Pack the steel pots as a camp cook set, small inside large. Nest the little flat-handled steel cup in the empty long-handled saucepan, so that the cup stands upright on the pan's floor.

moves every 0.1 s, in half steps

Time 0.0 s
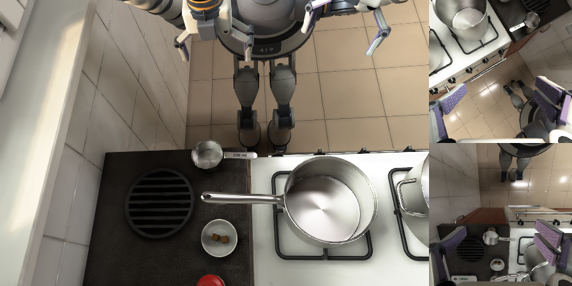C565 R484636361500600500600500499120e436609397 L546634363477595478415492552120e609622392

L500500500500500500460
L493506495500504500460
L484514486498512500460
L472524476496520503500
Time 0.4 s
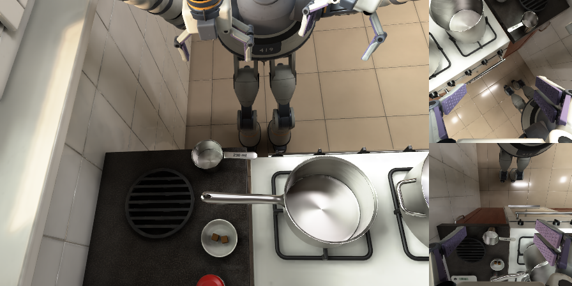C565 R484636361500600500600500499120e436609397 L544636362476595478418492557120e609623391

L461530467495528505500
L454536462495532505500
L450540459495534505500
L449542457495534505500
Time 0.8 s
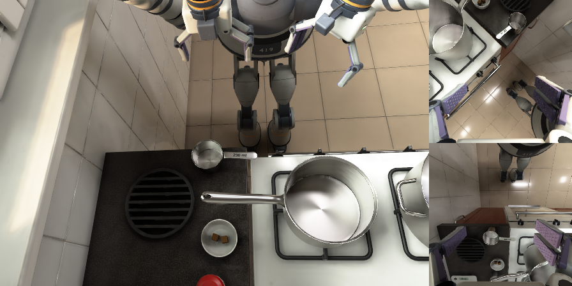C565 R484636361500600500600500499120e436609397 L535644354469593482433492574112e606627385

L449542457495536505460
L447540457495536505463
L447540457493536505500
L445542455493534507500
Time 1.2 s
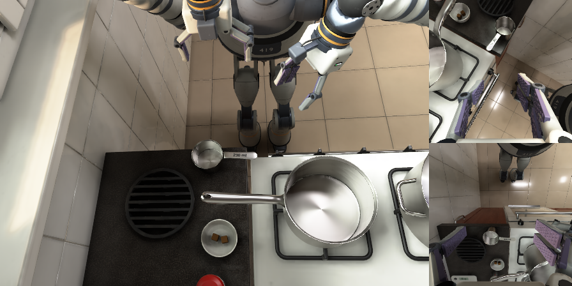C565 R484636361500600500600500499120e436609397 L524652345462592488455493589066e600632377

L447542455493534507500
L447542455493536505500
L445542454493536505500
L440542452495534505500
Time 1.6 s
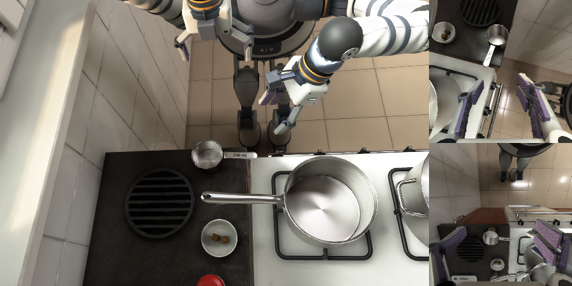C565 R484636361500600500600500499120e436609397 L513660336457590495478495598066e592638370

L440542450495534505500
L440542450493534505500
L440540448493532505500
L445534455495526505500
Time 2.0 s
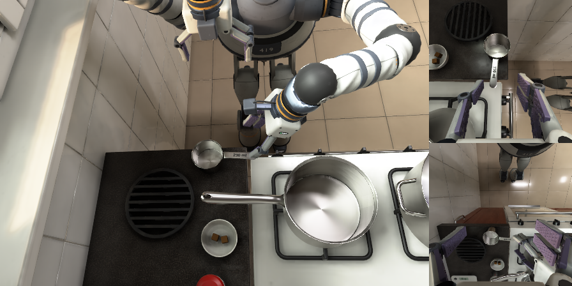C565 R484636361500600500600500499120e436609397 L501669326454589503502498600066e578643364

L457524466494518503500
L475514479496510503500
L490504489
hold
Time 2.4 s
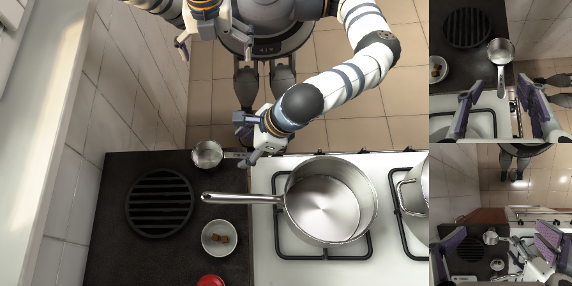C565 R484636361500600500600500499120e436609397 L496671322453588505509499600066e569645363

hold
L498502500
L486514502
L476528503
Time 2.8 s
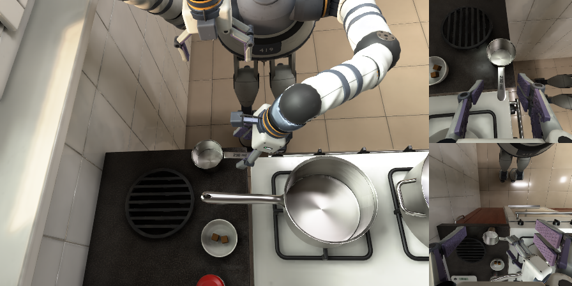C565 R484636361500600500600500499120e436609397 L495673323453588504508499600066e568646363

L473540506
L477544505
L482542503
L488536502
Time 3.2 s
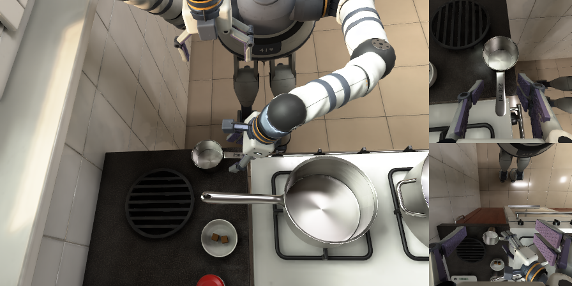C565 R484636361500600500600500499120e436609397 L490681323453588504508499600066e567650361

L496522501
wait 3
L500500500500500500460
L500500500500500500460
L500500500500500500460
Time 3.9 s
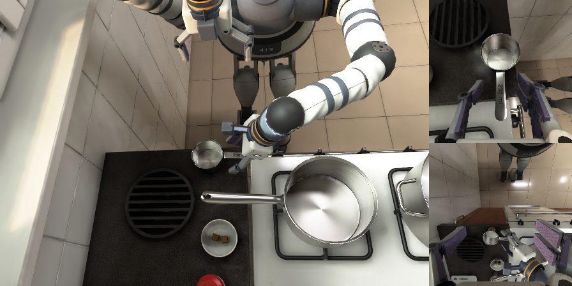C565 R484636361500600500600500499120e436609397 L490683323453588504508500600066e568651361

hold
L500500500500500500460
L500500500500500500460
L500500500500500500474
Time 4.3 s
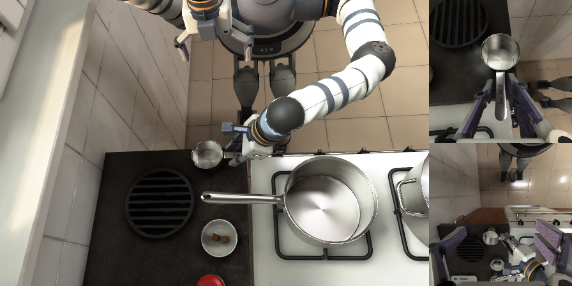C565 R484636361500600500600500499120e436609397 L490683323453588504508500600026e568651361

hold
hold
hold
L500496500
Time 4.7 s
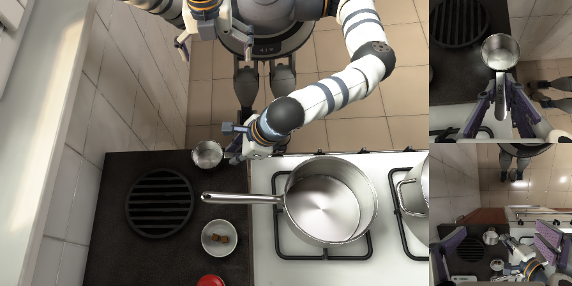C565 R484636361500600500600500499120e436609397 L490683323453588504508500600017e568651361

L504474499
L510450501500498500500
L518426501498492500500
L525410502500486500500
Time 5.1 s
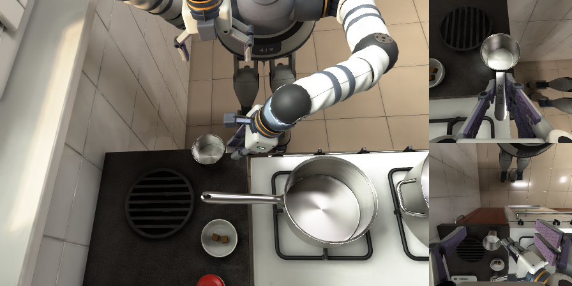C565 R484636361500600500600500499120e436609397 L492675323453588503506500600017e568647362

L533398503500478500500
L537400503500470500500
L540412500500464500500
L540430494500462500500
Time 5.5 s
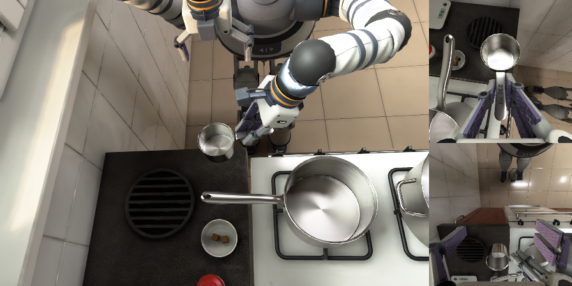C565 R484636361500600500600500499120e436609397 L500653324454588492483500599017e571636367

L538452486500462500500
L536466483500462500500
L536474481500460500500
L536482481500460500500
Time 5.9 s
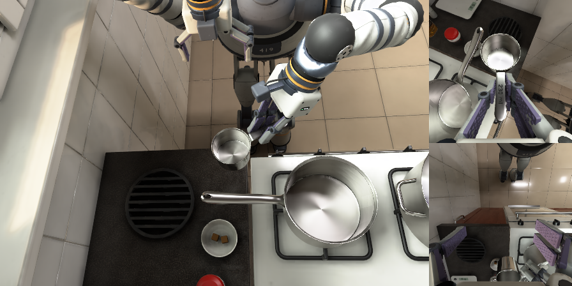C565 R484636361500600500600500499120e436609397 L508646320458588479456500590017e575630370

L535486479500460500500
L535492477500462500500
L535492475500462500500
L535496475500462500500
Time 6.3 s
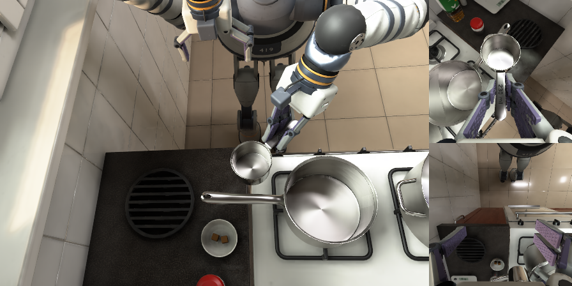C565 R484636361500600500600500499120e436609397 L515644315465588469433500575017e578628372

L533498475500462500500
L533500475498460500500
L535502475498460500500
L535502475500462500500
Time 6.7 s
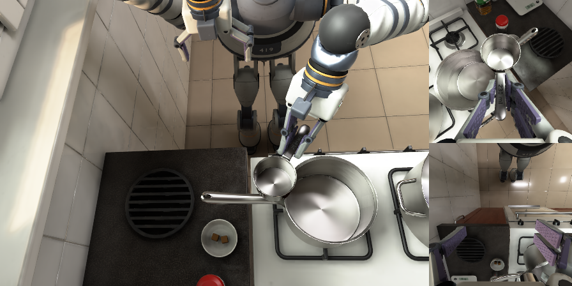C565 R484636361500600500600500499120e436609397 L522645310475588460415500553017e580626373

L535500475500462500500
L533500475500460498500
L535504475500460498500
L537506474500460500500
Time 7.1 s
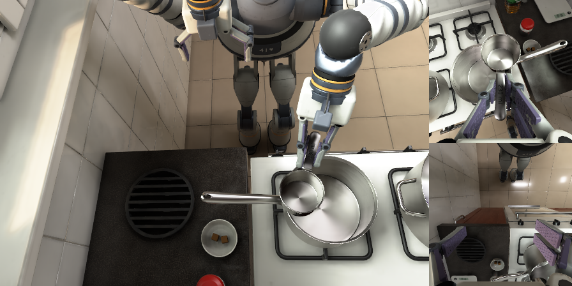C565 R484636361500600500600500499120e436609397 L529645305487589455404500528017e578625374

L538508472498462500500
L538510472498462500500
L534512473500468500500
L529512478500474500500
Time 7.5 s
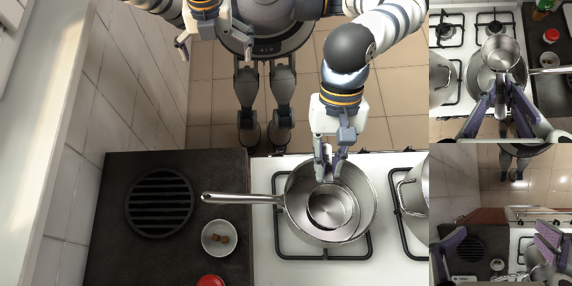C565 R484636361500600500600500499120e436609397 L535647300497588454400499506017e576625373

L518508487
hold
hold
L500500500
hold
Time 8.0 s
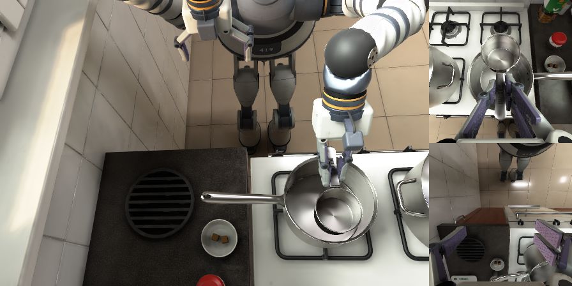C565 R484636361500600500600500499120e436609397 L538648298500588453400500500017e576626373

L500506500502500500500
L500516502504502499500
L500528502506502499500
L502536500508502501500
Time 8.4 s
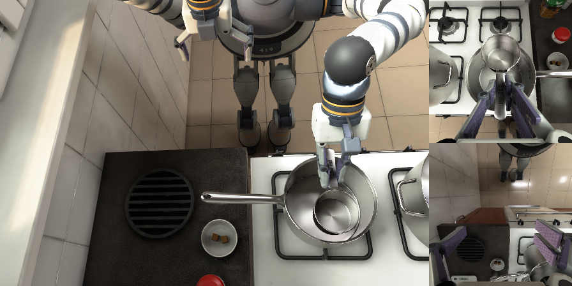C565 R484636361500600500600500499120e436609397 L538652298500590456400500500017e577627372

L502538500512500500500
L500540500516500500500
L500540498518500499500
L499538496520500499500
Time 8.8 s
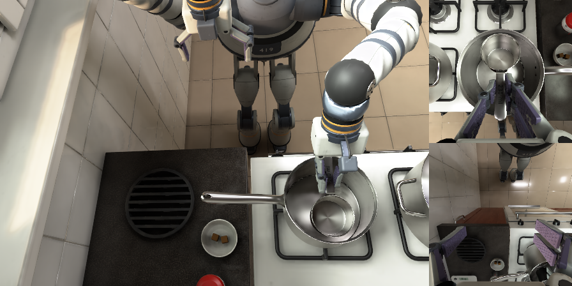C565 R484636361500600500600500499120e436609397 L538659298499594465400500501017e574631370

L501534494520500499500
L499532494516500500500
L499530494510500499500
L499528496
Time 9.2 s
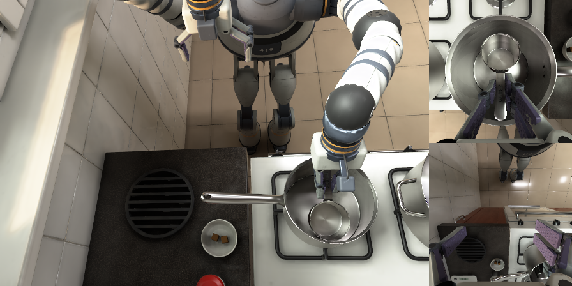C565 R484636361500600500600500499120e436609397 L538667297500597477400500501017e566635367

L499526496496500499500
L500526500488500500500
L501526504482500501500
L501524504480500503500
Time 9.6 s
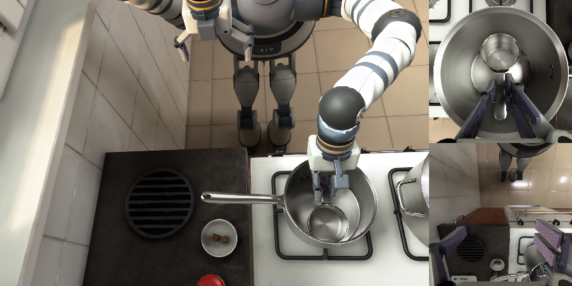C565 R484636361500600500600500499120e436609397 L538672297501595470400501500017e575636367

L501522504484500502500e555512504
L500522502488500502500e536512501
L500520502
L500520502
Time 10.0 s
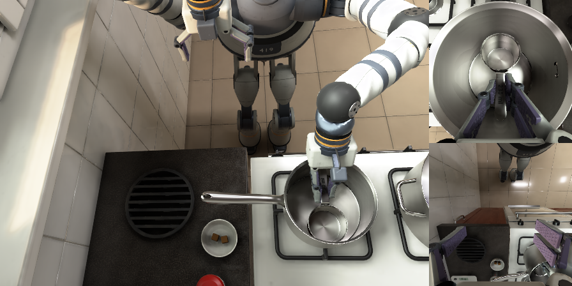C565 R484636362500600500600500499120e436610397 L538675297500592460400500500017e584637368

L500520502
L500520502
L500516502
L500508502502500500500
L500504502
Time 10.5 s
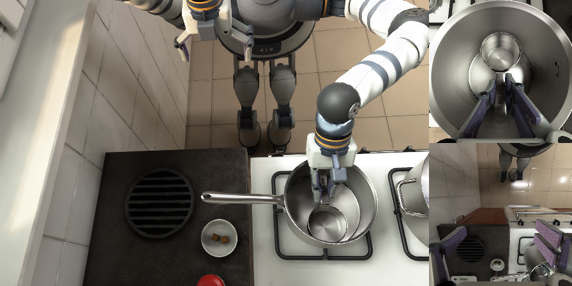C565 R484636361500600500600500499120e436610397 L538676297500592460400500500017e584638368

hold
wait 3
L500504502502500500519
hold
hold
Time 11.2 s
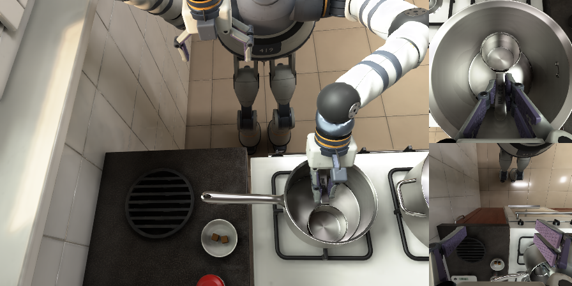C565 R484636361500600500600500499120e436610397 L538676297500592460400500500017e584637368

hold
hold
hold
L500490500
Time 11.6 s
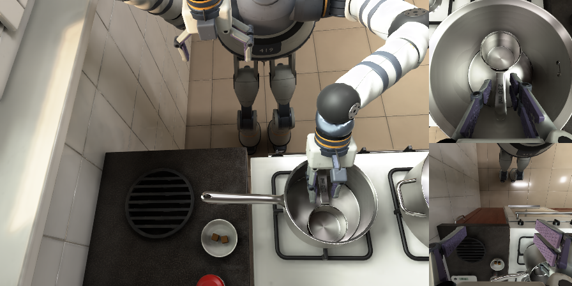C565 R484636361500600500600500499120e436610397 L538676298500592460400500500036e584638368

L500470502
L499446506
L499428508
L500418512
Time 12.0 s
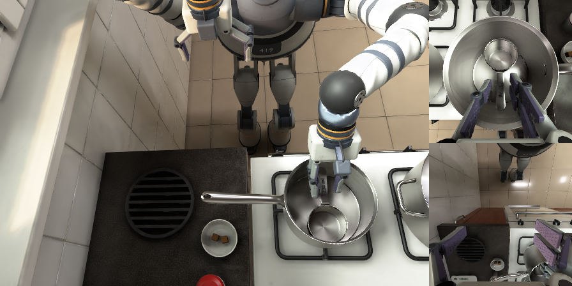C565 R484636361500600500600500499120e436610397 L538667299500592461400500500036e582634369

L501418520
L501422532
L500428544
L500440544
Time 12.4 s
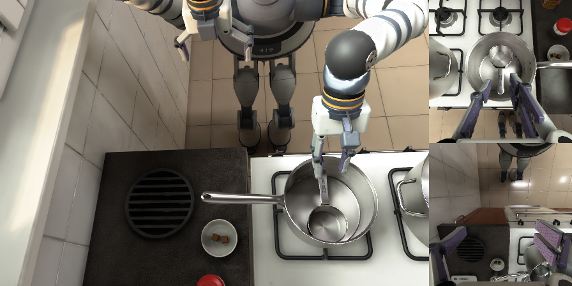C565 R484636361500600500600500499120e436610397 L538652303500592460400500500036e579626373

L499456536502500500500
L501474522
L499490510
hold
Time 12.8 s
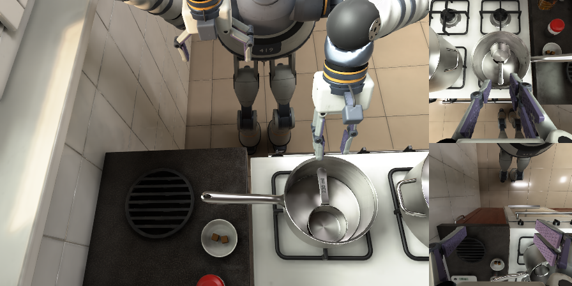C565 R484636361500600500600500499120e436610397 L538644310500592461400500501036e579623376

hold
hold
hold
hold
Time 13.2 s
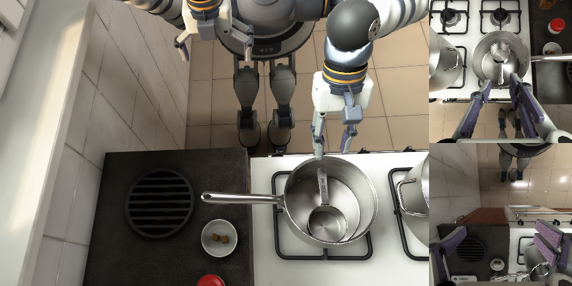C565 R484636361500600500600500499120e436610397 L538644310500592461400500500036e579623376

hold
hold
hold
hold
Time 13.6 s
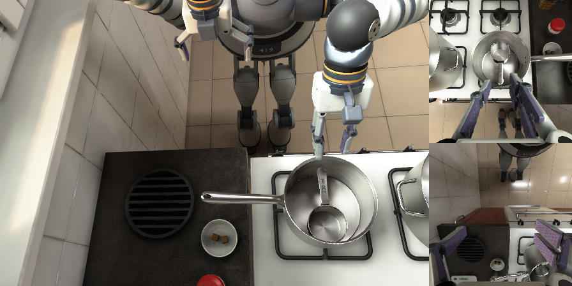C565 R484636361500600500600500499120e436610397 L538644310500592461400500500036e579623376

done
